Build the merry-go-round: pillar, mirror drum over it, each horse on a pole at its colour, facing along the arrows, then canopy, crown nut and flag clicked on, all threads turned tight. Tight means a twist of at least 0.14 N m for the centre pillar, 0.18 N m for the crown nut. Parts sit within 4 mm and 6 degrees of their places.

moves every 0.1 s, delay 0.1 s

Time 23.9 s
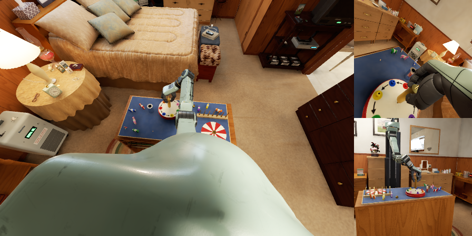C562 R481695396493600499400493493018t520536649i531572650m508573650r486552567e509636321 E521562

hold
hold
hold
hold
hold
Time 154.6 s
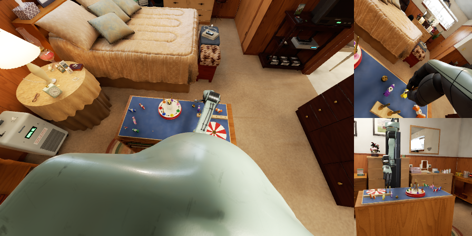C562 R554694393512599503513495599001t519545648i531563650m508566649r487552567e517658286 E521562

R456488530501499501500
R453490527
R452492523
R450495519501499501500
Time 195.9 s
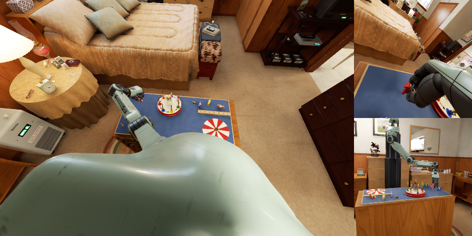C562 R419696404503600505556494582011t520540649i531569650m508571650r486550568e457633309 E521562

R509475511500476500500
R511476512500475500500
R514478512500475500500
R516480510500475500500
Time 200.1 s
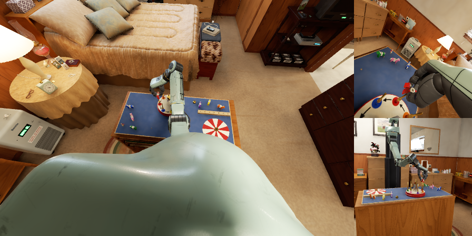C562 R462677396495600501400494506011t520540649i531569650m508571649r486552568e500639318 E521562

R500509502
R501507502
R501507502
hold
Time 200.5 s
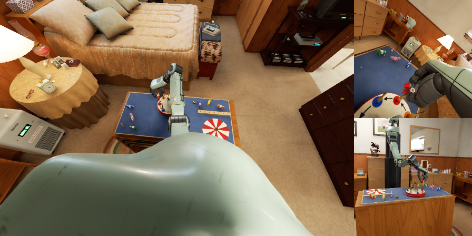C562 R462680396495600502400494506011t520540649i531569650m508571649r486552568e500640317 E521562

hold
hold
R500511502
R500520502
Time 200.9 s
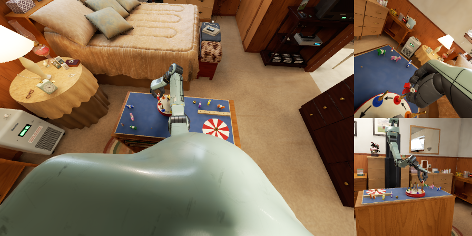C562 R462680396495600502400494506011t520540649i531569650m508571649r486552568e500640317 E521562

R500527502
R500528503
R500522502
R500514502t500508498i499496499m500496498
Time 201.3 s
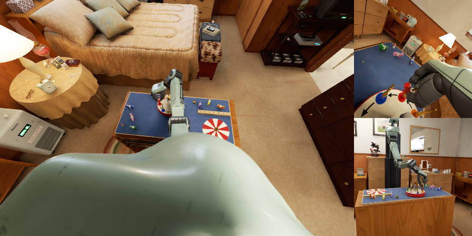C562 R462691396495600502400495506011t520540649i531569650m508571649r486552568e500641316 E521562

Rt500503500i500499500m500498500
Rt500499500i500501500m500501500
R501502503
Ri500501500
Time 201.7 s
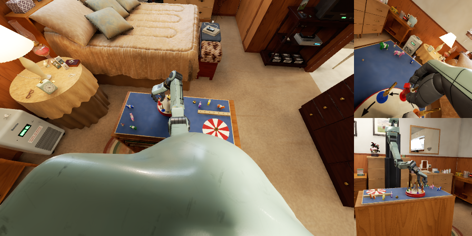C562 R462693396495600502400494506014t519538649i531570650m508572650r486552568e500641316 E521562

Rt500499500i500501500m500501500
Rt500497500i500503500m500503500
Rt500493500i500508500m500507500r500498503
Rt500496500m500505500r500497507
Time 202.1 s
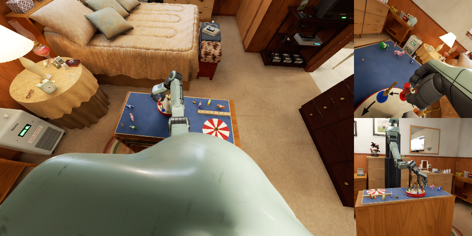C562 R462693396495600502400494506018t519536649i531572650m508575650r486552568e500641316 E521562

Rr500497508
Rr500499507
Rr500499505
hold
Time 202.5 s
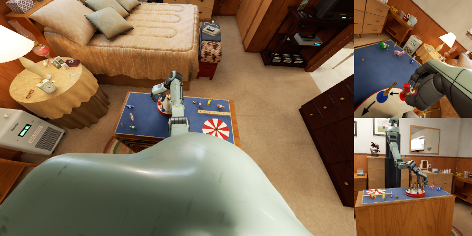C562 R462693396495600502400494506027t519533649i531579650m508579650r486549577e500641316 E521562

Rr500500502
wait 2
R500495502
R499485502
R500474502
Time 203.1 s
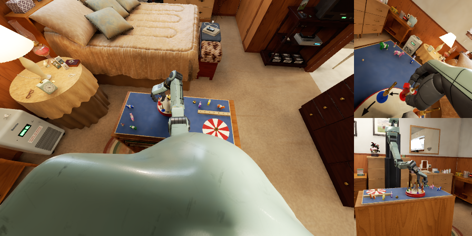C562 R462692396495600502400494506027t519533649i531579650m508579650r486549580e500641316 E521562

R502467502t500499500i500501500m500502500
R508464502t500498500i500503500m500503500
R517465502500501500500
R532471503501502500500
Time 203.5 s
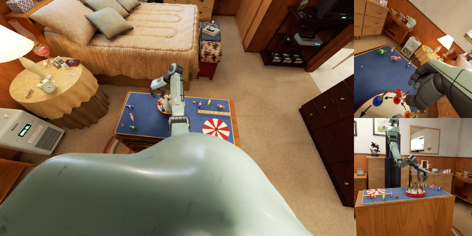C562 R463677396495600503400495506029t519532649i531580650m508580650r486549580e501640317 E521562

R544476503501502500500
R550483502501502500500
R553490502501503500500
R554496503502503500500
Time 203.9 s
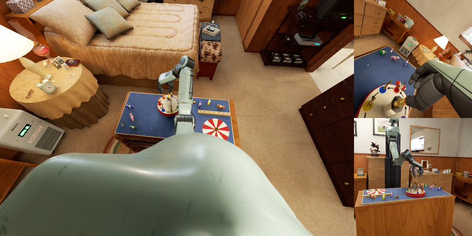C562 R480666396495600505401494509031t519531649i531582650m508582650r486549580e508639318 E521562

R554500503502503500500
R555504503502503499500
R555507502502503499500
R554511502501503499500
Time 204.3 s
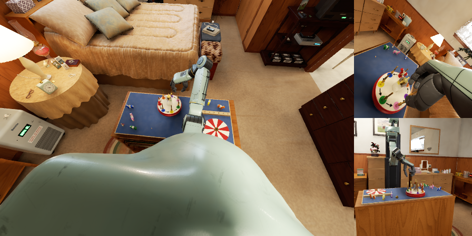C562 R504664396495599509401494514031t519531649i531582650m508582650r486549580e519639317 E521562

R553516502501503499500
R551520503502503499500
R549525503502503499500
R545531503502503499500
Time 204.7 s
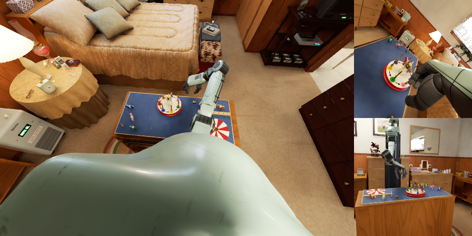C562 R527670396496599512402494518031t519531649i531582650m508582650r486549580e530637315 E521562

R539537503502502499500
R529541503502502499500
R520540504
R511532504
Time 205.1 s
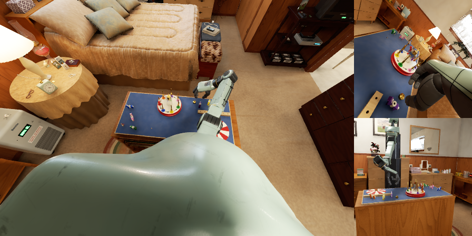C562 R544685396497599514403494521031t519531649i531582650m508582650r486549580e537634314 E521562

R504522504
R501512503
R501505503
hold
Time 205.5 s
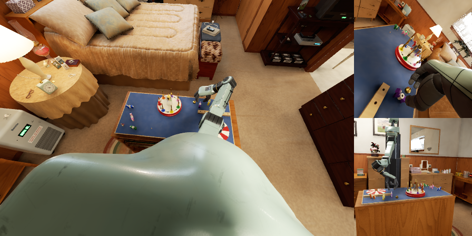C562 R547694396497599515403494522031t519531649i531582650m508582650r486549580e539633315 E521562

hold
hold
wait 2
R501509503500501500500
R502515504500502501500
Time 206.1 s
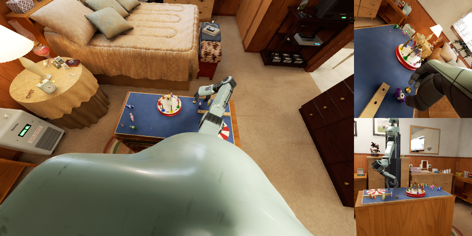C562 R547694397498599515403494522031t519531649i531582650m508582650r486549580e539633315 E521562

R502522504500502501500
R503526505500502500500
R502526505
R502521505
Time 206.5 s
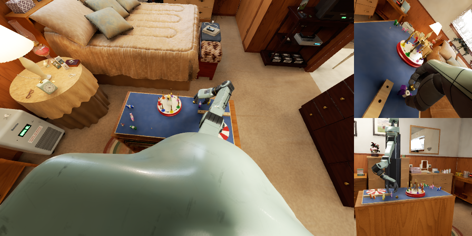C562 R547703397497599515403494525031t519531649i531582650m508582650r486549580e539632315 E521562

R502517505
R502513504
hold
hold
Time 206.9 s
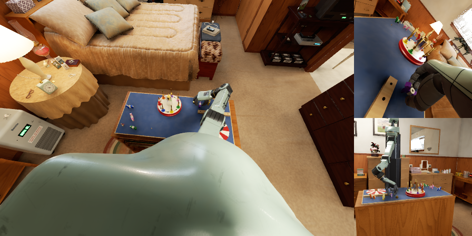C562 R547708397498599515403494525031t519531649i531582650m508582650r486549580e540630317 E521562

Rt500503500i500497500m500498500
R502504505t500506500i500494500m500495500
Rt500506500i500494500
Rt500505500i500494500m500495500
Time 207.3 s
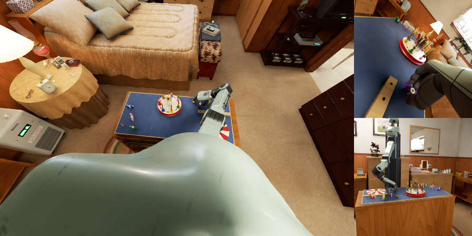C562 R547708397498599515403494525024t519535649i531577650m508578650r486549580e540630317 E521562

Rt500505500i500494500m500495500
Rt500505500i500494500m500495500
Rt500505500i500494500m500495500
Rt500501500i499498500m500499500
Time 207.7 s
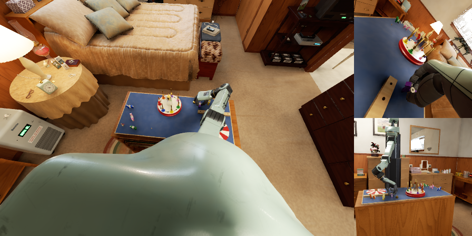C562 R547708397498599515403494525013t519539649i531571651m508573650r486549580e540630317 E521562

Rt501505498i499497499m500498499r500500499
Rt501510497i499496498m500497498r500500497
Rt501512496i499494498m499496498r500500496
Ri499494498
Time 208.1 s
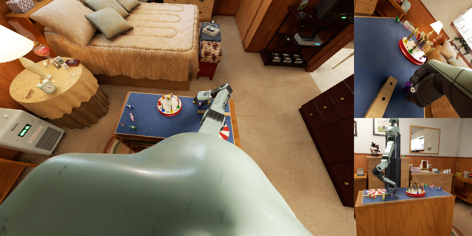C562 R547708397498599515403494525012t519540649i531570650m508572650r486549578e540630317 E521562

Rm500495498r500500497
Ri499493498m500495498r500500497
Rr500500497
R502503504t502511497r500501497
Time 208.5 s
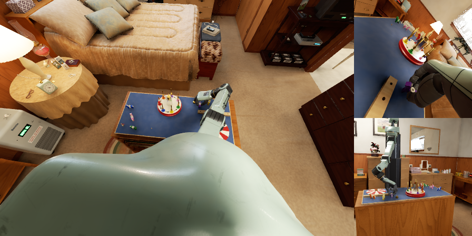C562 R547708397498599515403494525011t519541648i531570650m508572650r486549573e540630317 E521562

R502495504
R501486504500501500500r500501497
R497477504500505500500
R493472504499509501500r500501497
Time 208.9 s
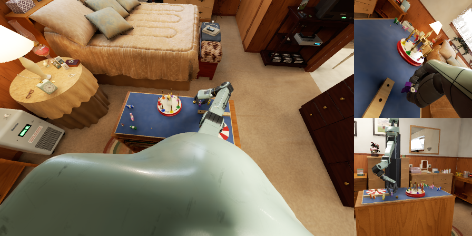C562 R547703397498599515404494527011t519540649i531570651m508572650r486550570e539632315 E521562

R489470505499513501500
R485471507500517500500
R481472508500520500500
R475472510500522501500
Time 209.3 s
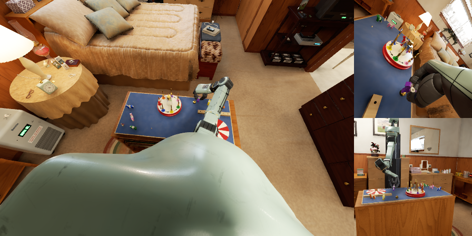C562 R541689399502599515412494547011t519540649i531570651m508572650r486551568e533641308 E521562

R467472512500525501500
R460475515500526500500
R455477517500527500500
R454482517500527500500
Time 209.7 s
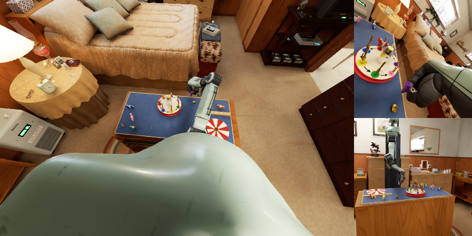C562 R526676404507599513436494576011t519540649i531570651m508572650r486551568e522649302 E521562

R455487516500526500500
R458492516500526501500
R460494516501527501500
R462497515501527500500
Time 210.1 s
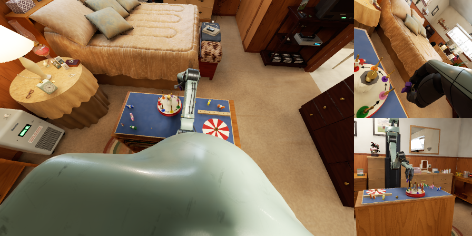C562 R507670410511599509472494596011t519540649i531570651m508572650r486551568e509651302 E521562

R463499514500526500500
R466502513500524500500
R470506512500522499500
R478508509501516499500
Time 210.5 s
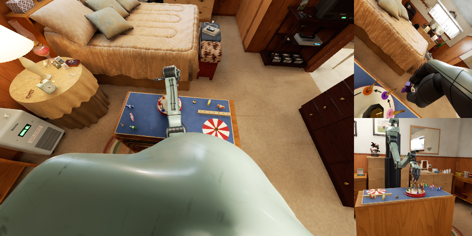C562 R491669415514599505510494599011t519540649i531570651m508572650r486551568e497649306 E521562

R486510506501510500500
R494508503500505500500
hold
hold
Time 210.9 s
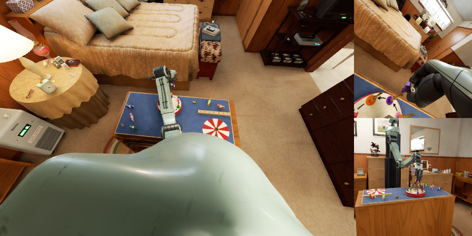C562 R486672417515599503523493597011t519540649i531570651m508572650r486551568e491647308 E521562

R500502502
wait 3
R500509502500500501500
R499516502
R499517502
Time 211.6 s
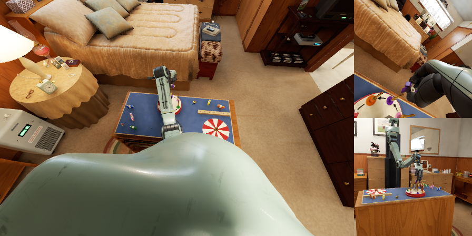C562 R486673417515599503523493597011t519540649i531570651m508572650r486551568e491647308 E521562

R499515502500499500500
R500511501
R501508501
R501507502
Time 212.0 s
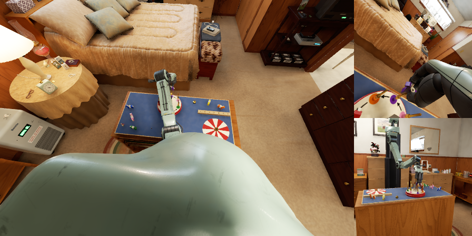C562 R485679417515599503522493597011t519540649i531570651m508572650r486551568e492648306 E521562

R500507502
R500505502
hold
R500502501
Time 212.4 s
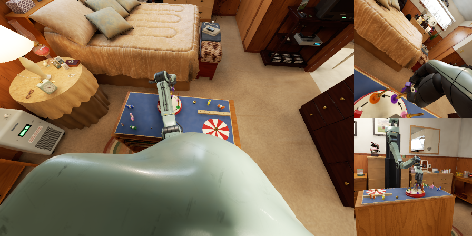C562 R486680417514599503522493597011t519540649i531570651m508572650r486551568e492648306 E521562

hold
hold
hold
R500511502
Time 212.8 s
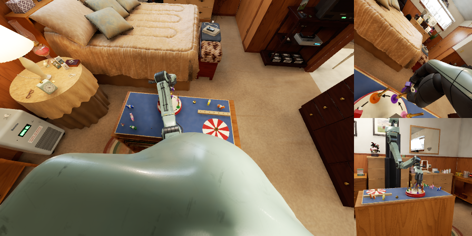C562 R486680417514599504522493597011t519540649i531570651m508572650r486551568e492648306 E521562

R500520502
R500527501
R500528502
R500522502
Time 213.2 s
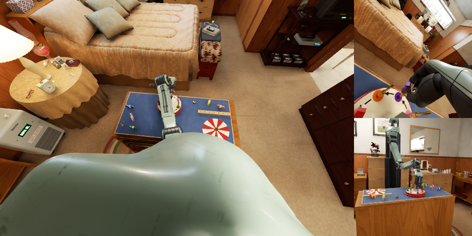C562 R485689417514599503522494597011t519540649i531570651m508572650r486551568e492649305 E521562

R501514502t502508498i499495498m500496499r500501500
Rt501503499i500498499m500499499
Rt500499500i500501500m500501500r500499500
Rr500499500
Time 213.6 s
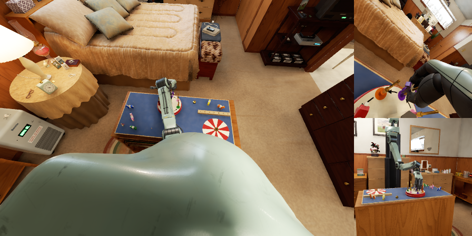C562 R486693417514599503522493597013t519539649i532570650m508572650r486551568e492650304 E521562

Ri500501500m500501500
Rt500499500i500501500m500501500
Rt500497500i500503500m500503500
Rt500493500i500508500m500506500r500499503
R500503502t500495500i499507500r500499506
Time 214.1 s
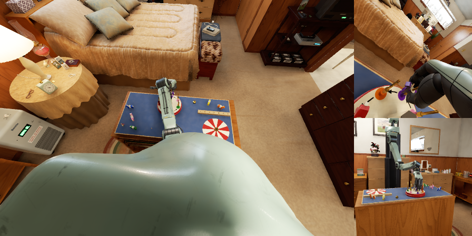C562 R486693417514599504522493597017t519538649i532573650m508574650r486550568e492650304 E521562

Rt500498500m500503500r500499506
Rr500499507
Rr500499506
Ri500499499
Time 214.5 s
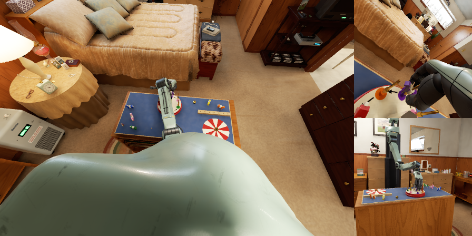C562 R486694417514599504522493597027t519533649i531579651m508579650r486549575e492650304 E521562

Rr500500502
Rr500500501
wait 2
R500494502
R500485502
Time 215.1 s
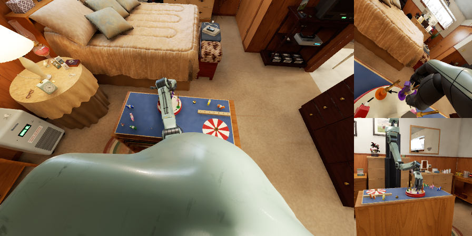C562 R486693417514599504522493597026t519533649i531578650m508579650r486548579e492650304 E521562

R500476502
R500472501t500498500i500502500m500502500
R496473498i500503500
R490478492500501501500
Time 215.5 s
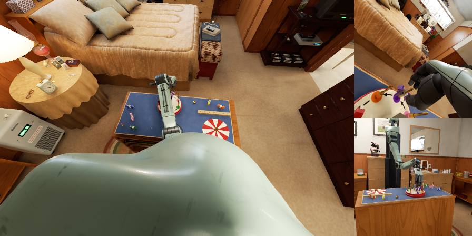C562 R486683417514599504522493597027t519533649i531579650m508580650r486548579e492649305 E521562

R481482482
R472486472499502501500t501499500
R465490466499502502500
R463494463500502502500
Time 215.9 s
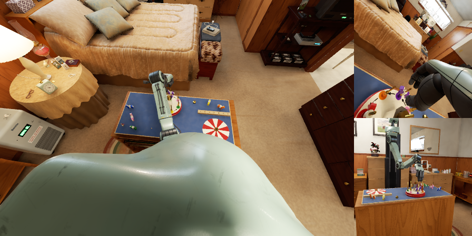C562 R477674409513599504524493597031t519531649i531581650m508581650r486548579e489650301 E521562

R463497462500502502500
R463500462499502502500
R462502462499503502500
R462504462499503502500
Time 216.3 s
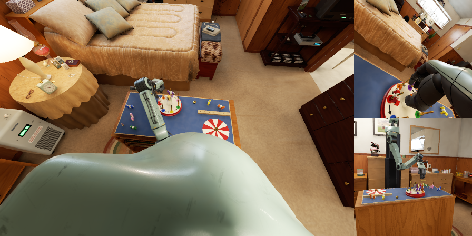C562 R461671392510599505527493596031t520531649i531581650m508581650r486548579e484655291 E521562

R462505462500502502500
R462507461500502502500
R462509461499502502500
R462511462499502502500
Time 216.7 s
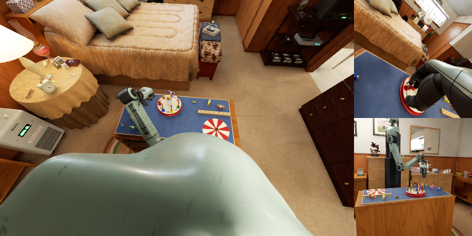C562 R444672375507600505531493595031t520531649i531581650m508581650r486548579e480658282 E521562

R462513463500502502500
R463516463500502502500
R465521464499502502500
R467524467499502502500
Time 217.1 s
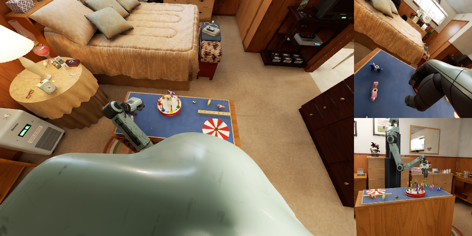C562 R427677358505600506535493594031t520531649i531581650m508581650r486548579e476659274 E521562

R473529472500501502500
R480531479
R488527488499500501500
R495519496
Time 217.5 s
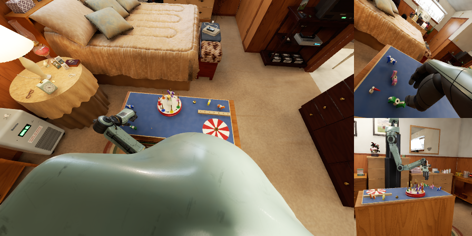C562 R415689345503600506537493593031t520531649i531581650m508581650r486548579e475660268 E521562

R499511501
hold
hold
hold
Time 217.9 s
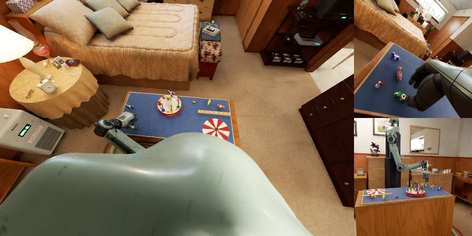C562 R413694344502600505537494593031t520531649i531581650m508581650r486548579e475661267 E521562

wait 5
R500501500
hold
hold
hold
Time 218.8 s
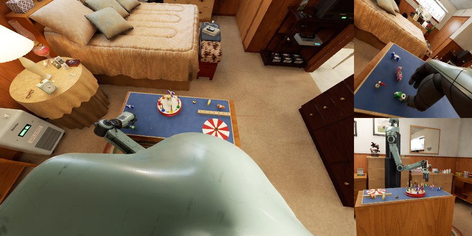C562 R413694343502600505537494593031t520531649i531581650m508581650r486548579e475661267 E521562

R500507501
R500514501
R501521501
R501525501
